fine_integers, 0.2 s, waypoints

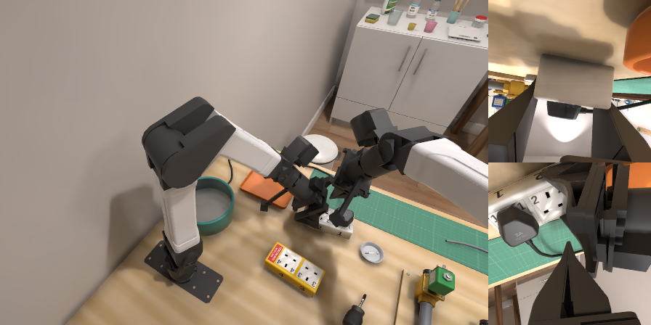R 361 47 918, 30 34 -89, -14 94 32, 0. L 352 68 823, 15 -76 -63, 98 19 0, 60. Camera -90 40 1447, 60 35 -72, 50 -87 0
36116,4727,91770,-1246,27713,4849,0,35205,6760,82302,15020,18150,-7136,5964

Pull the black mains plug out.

36747,1629,89770,-2066,28328,2244,5282,35158,6798,82243,15021,18142,-7139,4986
